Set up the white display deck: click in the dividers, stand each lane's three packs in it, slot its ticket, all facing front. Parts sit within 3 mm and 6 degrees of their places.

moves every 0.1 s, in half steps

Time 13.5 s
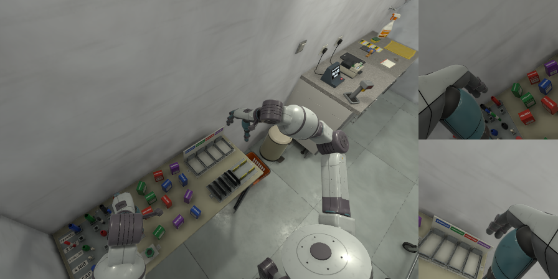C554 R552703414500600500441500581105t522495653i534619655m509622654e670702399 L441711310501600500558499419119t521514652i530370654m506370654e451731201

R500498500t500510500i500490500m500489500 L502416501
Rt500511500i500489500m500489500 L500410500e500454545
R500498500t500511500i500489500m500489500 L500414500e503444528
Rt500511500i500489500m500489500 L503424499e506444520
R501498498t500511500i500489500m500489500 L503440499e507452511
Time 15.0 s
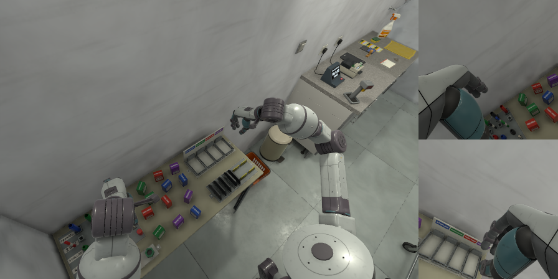C554 R552700414500600500441500581019t522537653i534576654m509578654e668703400 L441682310500600500558499419119t521514652i530370654m506370654e452713213

R500462500t500500499i500499500e481494504 L501462498500500500500e499480521
R501452498502500501500t500508498i499497499m500497499e479486503 L501452498e501472524
R501446498t501515497i499493498m500493498e476482501 L501446498e502468527
R500452500t501517496i499492498m500492497e481478500 L500452500e502468520
R500458500i499495498e484474499 L500458500e503468514
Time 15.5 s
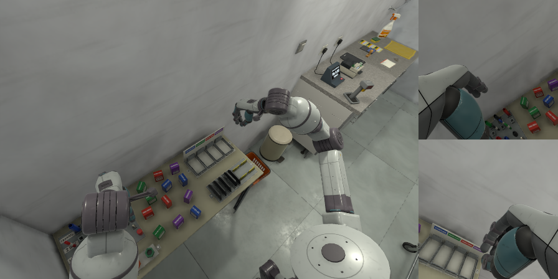C554 R552687414499600500441499581000t522552650i533569653m509571652e662699400 L441670309500600500558500419119t521514652i530370654m506370654e452706219

R500458500t499490503i501506502m500505502e487472499 L499460502e502466511
R500456500i501508502e488470497 L500456500e502464511
R500456500e488470497 L500456500e502464511
R500456500e488468497 L501454498e504464509
R500456500e489470498 L500458500e503464507
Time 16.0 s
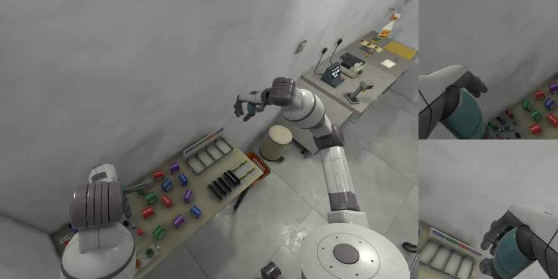C554 R552675414499600500441500581016t521540653i534577655m509577654e659692400 L441658309500600500558500419119t521514652i530370654m506370654e453696222

R500456500e490468496 L500458500e504462505
R498460499e492472497 L500462500e503464502
R501462498e492470497 L501460498e503464502
R501456498e493466496 L500456500502500501500e504458498
R500454500e492466495 L502454501e504456500
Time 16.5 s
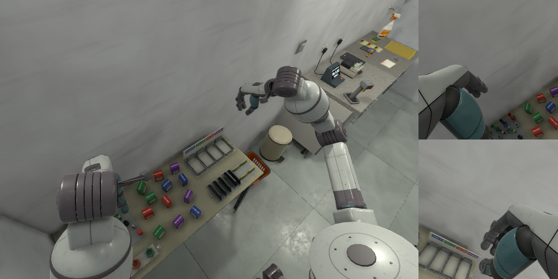C554 R552665414499600500441499581017t521539653i534577655m509577655e657683399 L441648309500600500558500419119t521514652i530370654m506370654e454686223

R500458500e490470496 L500460500e503462502
R500458500e492468495 L500458500e504458500
R500454500e493464493 L500452500e506454502
R500456500e493464493 L500456500e506456502
R500460500e493470493 L501460498e506460502
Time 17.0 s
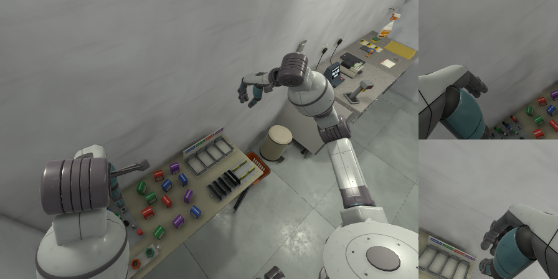C554 R553653414499600500441499581017t521539653i534577655m509577655e655674397 L441636309500600501558500419119t521514652i530370654m506370654e455674224

R500462500e491472492 L500462500e506462502
R499466502e492472490 L499464502e508462498
R498478503e495480490 L498476503498500499500e507468493
R496492502e487496494 L497492505
R495504504e487510499 L497504505
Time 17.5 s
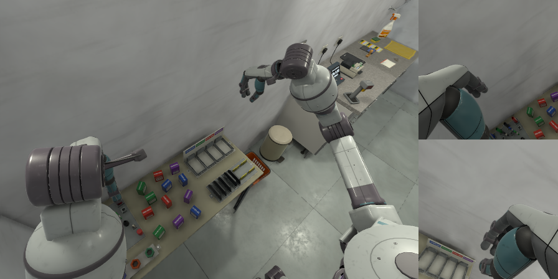C554 R552647414499600500441500581017t521539653i534577655m509577655e653669395 L441629310500600500558499419119t521514652i530370654m506370654e457666223

R497510505498500499500 L495508504
R499494502
hold
hold
B501500500
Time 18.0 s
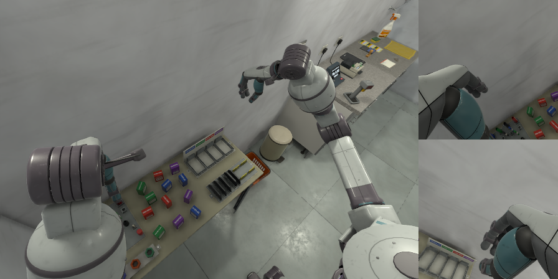C554 R552647414499600499441500581017t521539653i534577655m509577655e652670395 L441629310500600500558499419119t521514652i530370654m506370654e457667223

B509502503
B524506509
B539510514
B546512516
B543512515
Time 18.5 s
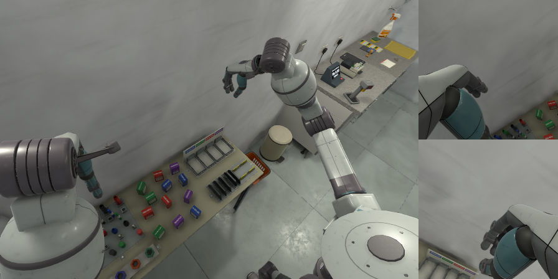C554 R532648422499600499438500579017t521539653i534577655m509577655e635670405 L425630313500600500562500421119t521514652i530370654m506370654e446667226

B531509511
B514504505
hold
hold
hold
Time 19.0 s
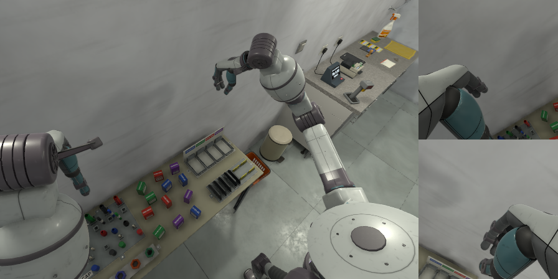C554 R527645423499600500437500578017t521539653i534577655m509577655e625670410 L421628312500600500563500422119t521514652i530370654m506370654e440666228

hold
hold
hold
hold
hold
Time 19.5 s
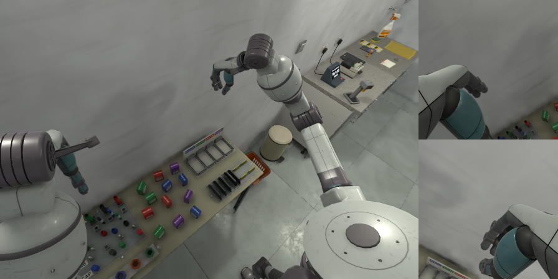C554 R524647424500600499437500578017t521539653i534577655m509577655e625670410 L418630314501600500563499422119t521514652i530370654m506370654e440667228

hold
hold
R494522494500492500500e519504503
R495540482500482500500e542504505
R503558469500474500500e565506506
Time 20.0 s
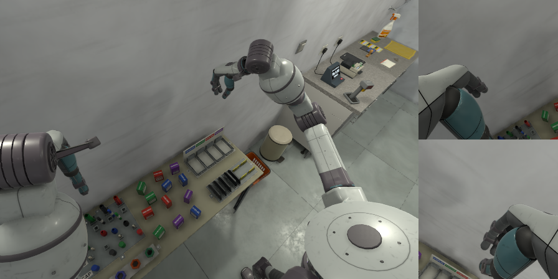C554 R524651422500600500433500574017t521539653i534577655m509577655e629671411 L419630314501600500563499422119t521514652i530370654m506370654e440667228

R511568457500468500500e565524506
R514580452497464501500e553548505
R508590450497460501500
R501592453497460501500
R501592453498460499500
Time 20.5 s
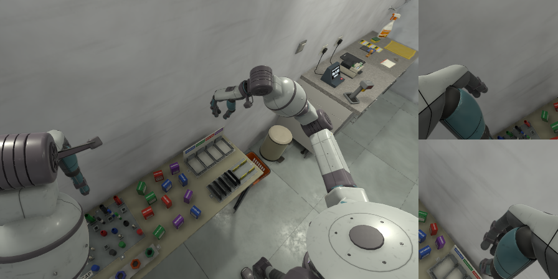C554 R526674409500600500411500546017t521539653i534577655m509577655e642682412 L419629314500600500563500422119t521514652i530370654m506370654e440667228

R505590451498460499500
R507588448497460501500
R509588449497460501500e524572492
R506590449497458501500
R505592451500458500500
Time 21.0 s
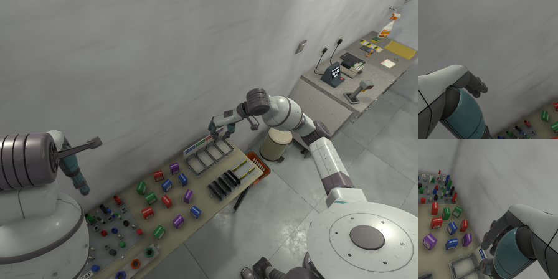C554 R528698396500600500401500510017t521539653i534577655m509577655e649700410 L420629314500600500563500422119t521514652i530370654m506370654e440666228

R504592453500460500500
R505590451498460499500
R506588449498460499500
R505588451497460501500
R505588451497462501500
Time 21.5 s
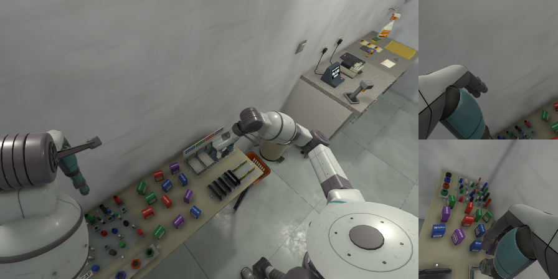C554 R529721383500600500403500474017t521539653i534577655m509577655e654714407 L419629314500600500563500422119t521514652i530370654m506370654e440666228

R505590451498462499500e509542486
R505590451500460500500
R505592451500460500500
R504594453500462500500
R503594462498468499500
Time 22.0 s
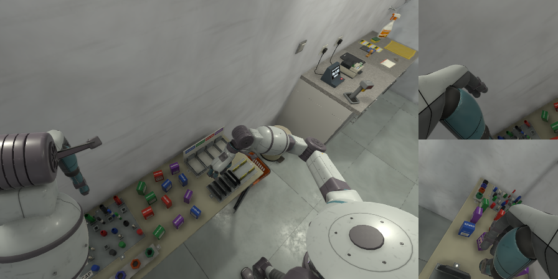C554 R530743372500600500417500445017t521539653i534577655m509577655e655726403 L419629314500600500563500422119t521514652i530370654m506370654e440666228

R504590472498476499500
R502576482500486500500
R501556491500494500500
R500528496500498500500
R501510498
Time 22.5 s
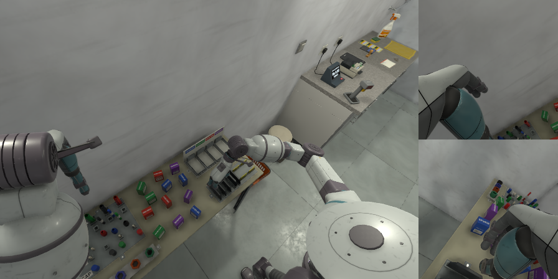C554 R531761367500600500424500435017t521539653i534577655m509577655e656734399 L419629314500600500563500422119t521514652i530370654m506370654e440666228

hold
R500500500
R500504500
R502520501
R502542501
R503564502e514518490
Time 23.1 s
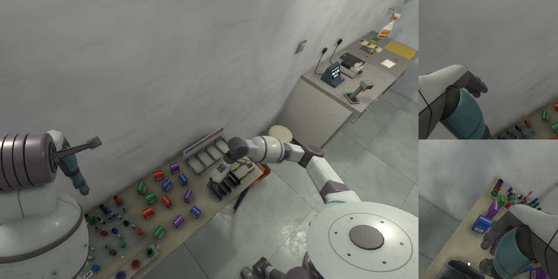C554 R531765367500600500424500435017t521539653i534577655m509577655e657736398 L419629314500600500563500422119t521514652i530370654m506370654e440666228

R503576502500498500500
R505576503
R504570500
R502556501
R500542500
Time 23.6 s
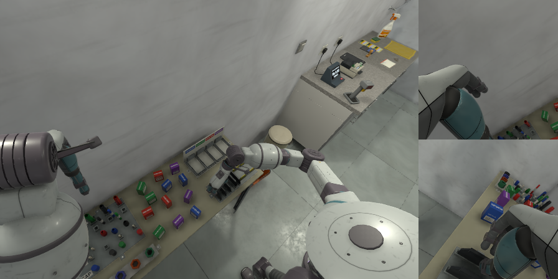C554 R532782368500600500425500434017t521539653i534577655m509577655e660742395 L419629314500600500563500422119t521514652i530370654m506370654e440666228

R500522500
hold
hold
R500500500
Rt500502500i500498500m500498500
Rt500505500i500495500m500495500
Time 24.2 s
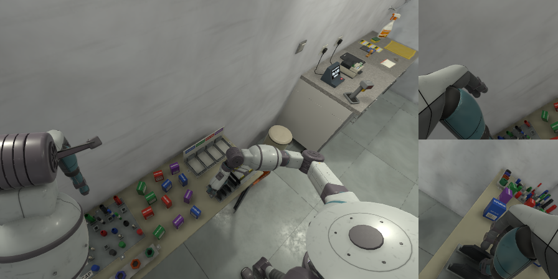C554 R532786368500600500424500434015t521540653i534576655m509576655e660743394 L419629314500600500563500422119t521514652i530370654m506370654e440666228

Rt500505500i500495500
Rt500505500i500495500m500495500
Rt500504500i500495500m500495500
Rt500504500i500494500m500495500
Rt500504499i499497499m500498499
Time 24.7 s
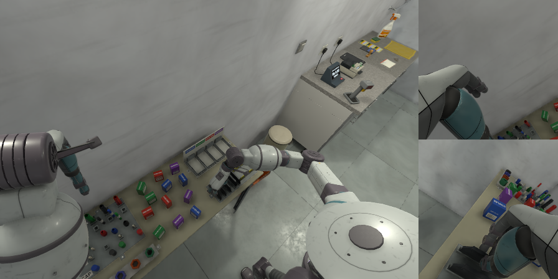C554 R532786368500600500424500434005t521544654i534569655m509569655e660743394 L419629314500600500563500422119t521514652i530370654m506370654e440666228

Rt501514495i498494497m500495497
Rt503524491i498491496m499491495
Rt503525490i498488495m499489494
R500498500t503525490i498487495m499488494
R500486500
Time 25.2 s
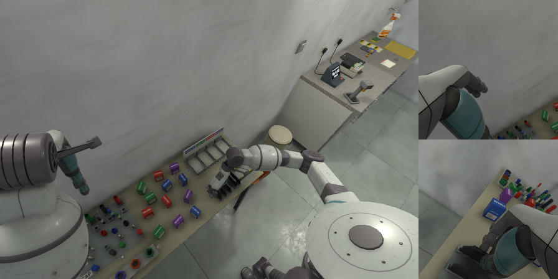C554 R532786368500600500424500434002t522547653i534570655m509569654e660743394 L419629314500600500563500422119t521514652i530370654m506370654e440666228

R500470500i497487495
R499454502
R494446506
R478442524
R458448544
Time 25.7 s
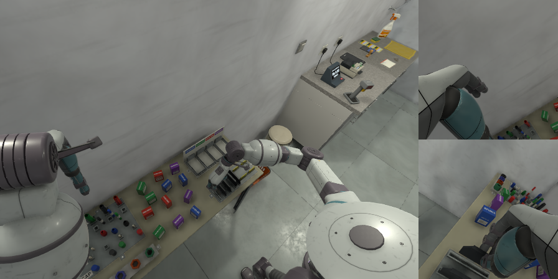C554 R529773371500600500425500434002t522547653i534570655m509569654e657739396 L420629314500600500563500422119t521514652i530370654m506370654e440666228

R439468563e437482517
R427488574e428486513
R422498578e423490510
R421500580e420490506
R423500581502502501500
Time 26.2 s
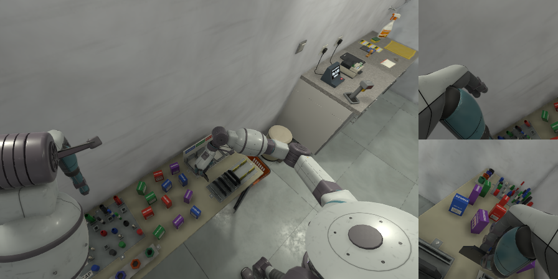C554 R510770391501600499425500434002t522547653i534570655m509569654e638736400 L419629314500600500563499422119t521514652i530370654m506370654e440667228

R424500580
R431508572
R439516563
R459530543
R479536522
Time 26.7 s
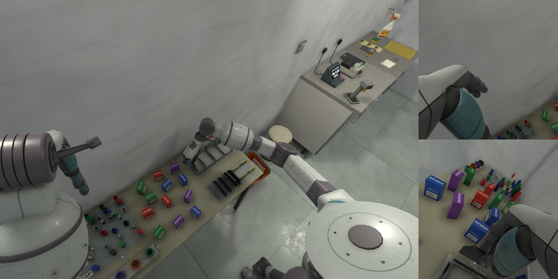C554 R495773406500600499424499435002t522547653i534570655m509569654e619733398 L419629314500600500563500422119t521514652i530370654m506370654e440666228

R496528507
hold
hold
R500500500
hold
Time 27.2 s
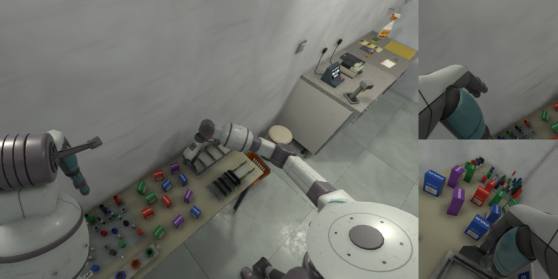C554 R494777406500600500424500435002t522547653i534570655m509569654e618735398 L419629314500600500563500422119t521514652i530370654m506370654e440666228

hold
hold
R499500502
hold
hold
hold
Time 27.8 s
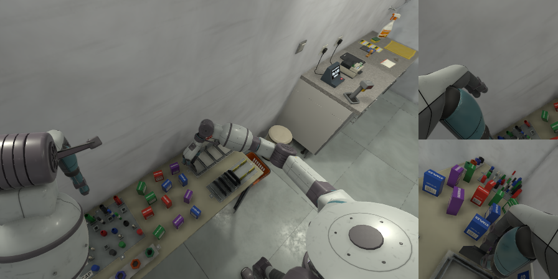C554 R494777407500600500424500435002t522547653i534570655m509569654e618735397 L419629314500600500563500422119t521514652i530370654m506370654e440666228

R503506499502500504500
R508512498503500507500
R510520499503500507500
R504522500501498506500e514506500
R501524498e506504499
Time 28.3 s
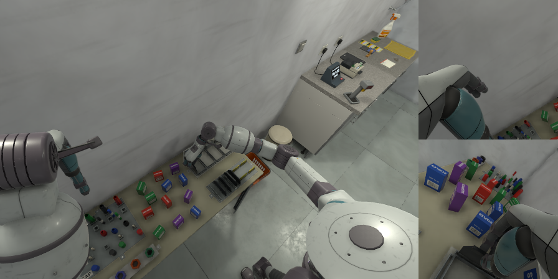C554 R495781407495600502425498434002t522547653i534570655m509569654e621737397 L419629314500600500563500422119t521514652i530370654m506370654e440666228

R500518500e502506497
R502512497
R502506497
R501504498498500499500
R500508500498500496500
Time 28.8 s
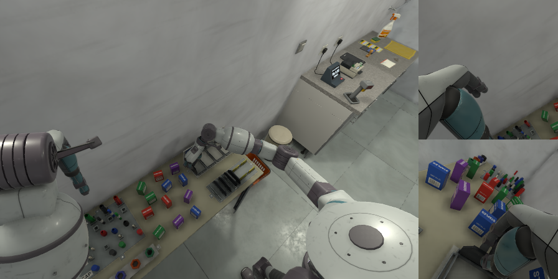C554 R496784406496600501425497434002t521547653i534570655m509569654e622738397 L419629314500600500563500422119t521514652i530370654m506370654e440666228

R496512502496500495500
R495514504494500494500
R497516505
R499514502
R502516501
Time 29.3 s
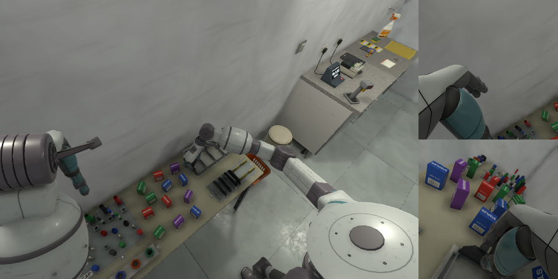C554 R495786407499600498425498434002t522547653i534570655m509569654e619738396 L419629313500600500563500422119t521514652i530370654m506370654e440666228

R502514501
R501506503
R501500503
R499500502
R500500500
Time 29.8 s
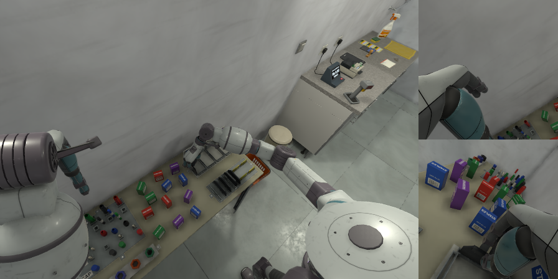C554 R495786407499600498425498434002t522547653i534570655m509570654e619738396 L419630314500600500563499422119t521514652i530370654m506370654e440667228

Rt503523491
hold
hold
R500506500
R500510500
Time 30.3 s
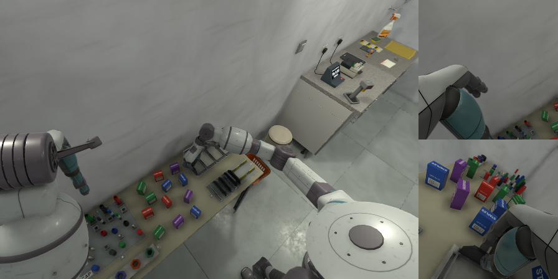C554 R495786407499600498424498434002t522547653i534570655m509569654e619738396 L419629314500600500563500422119t521514652i530370654m506370654e440666228

R500516500
R502520501
R501524503
R501528503
hold
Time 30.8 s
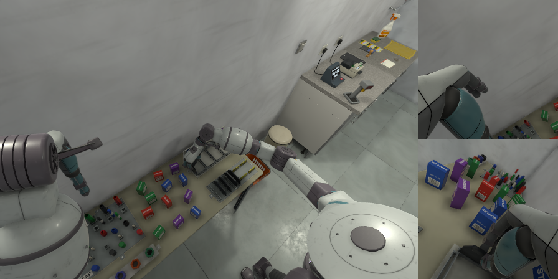C554 R495786407498600498424498435001t522547653i534570655m509569654e619739396 L420629313500600500563500422119t521514652i530370654m506370654e440666228

hold
R500512500
R500498500
R500496500
hold
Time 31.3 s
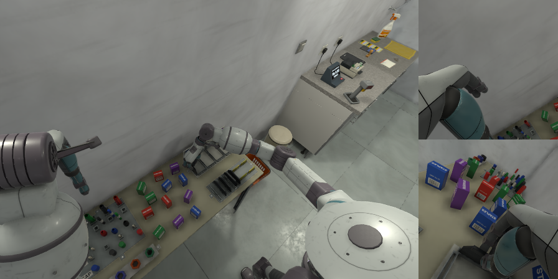C554 R495786407499600498424498435002t522547653i534570655m509569654e619739396 L419630314500600500563499422119t521514652i530370654m506370654e440667228

hold
hold
Rt502518494i498490497m499491496
Rt501506498i499497499m500497499
Rt500499500i500501500m500501500
hold
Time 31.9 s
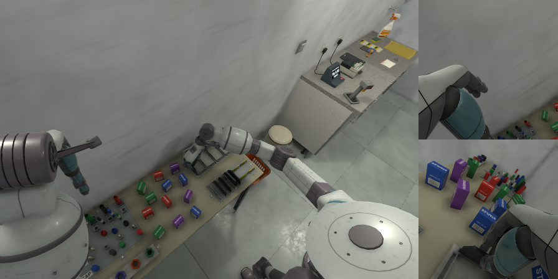C554 R495786407499600498424498435005t521545653i533571655m509571655e619738396 L419629314500600500563500422119t521514652i530370654m506370654e440666228

Ri500501500
Rt500500499i500501500m500501500
R500500500t500498500i500503500m500503500
Rt500495500i500505500m500506500
Rt500494500
Rt500496500m500503500
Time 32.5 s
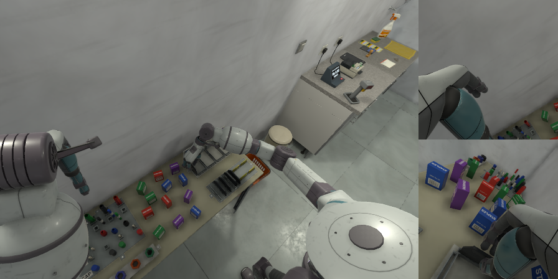C554 R495785407499600498424498434016t521540653i534576655m509577655e619738396 L419629314500600500563500422119t521514652i530370654m506370654e440666228

hold
hold
R500498500
R500482500
R504462498
R521452485e526482514
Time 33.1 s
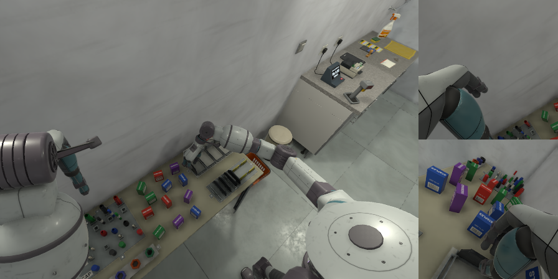C554 R495782407499600498425498434017t521539653i534577655m509577655e619737397 L419629314500600500563500422119t521514652i530370654m506370654e440666228

R541456469
R565472453
R582486441
R591496435
R592500433e600504499
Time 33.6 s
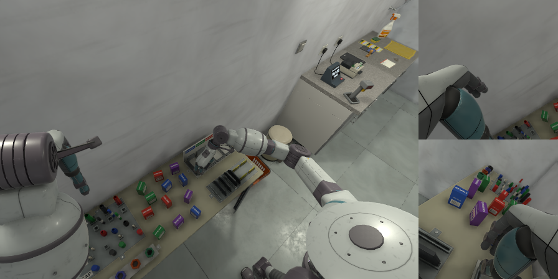C554 R515775393499600499424498435017t521539653i534577655m509577655e639738399 L419629314500600500563500422119t521514652i530370654m506370654e440666228

R590502432498500499500
R589502433
R585504437499500497500
R575506445
R557514458
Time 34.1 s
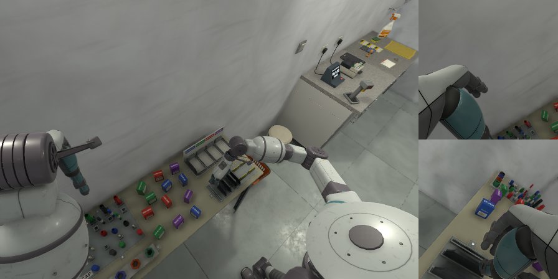C554 R536775377499600500424500435017t521539653i534577655m509577655e662737397 L419629314500600500563500422119t521514652i530370654m506370654e440666228

R536522473
R517518487
hold
hold
R500502500
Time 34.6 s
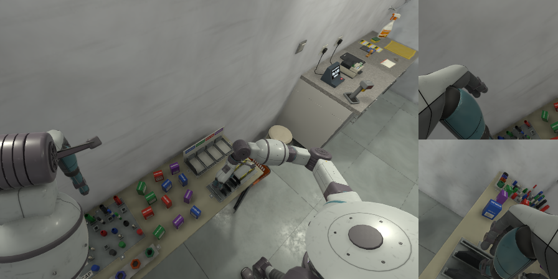C554 R539778374500600499424499435017t521539653i534577655m509577655e668738395 L419629314500600500563500422119t521514652i530370654m506370654e440666228

hold
hold
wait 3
R500518500502500501500
R498534499
R499542497
